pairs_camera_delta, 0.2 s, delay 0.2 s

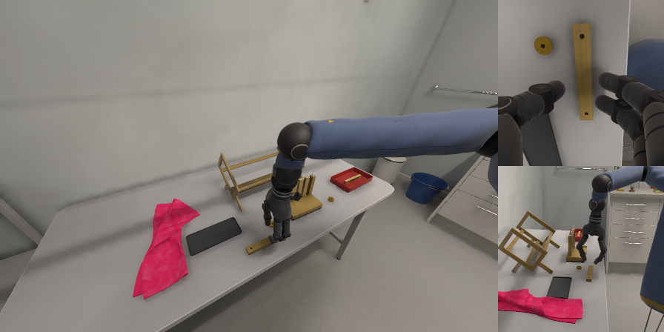R 82 228 607, -8 82 57, 32 56 -76, 38, tips 0 -31 177, 15 30 178, -15 29 178. Base. Camera 597, 0 -84 -53

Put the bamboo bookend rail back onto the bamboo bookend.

position x=-7 y=+9 z=+2 rotation rx=-1.8 ry=-4.4 rz=-8.6 grip=-1 index index_x=+0 index_y=+0 index_z=+0 middle middle_x=+0 middle_y=+0 middle_z=+0 | base forward=+0 left=+0 turn_left=+0.0
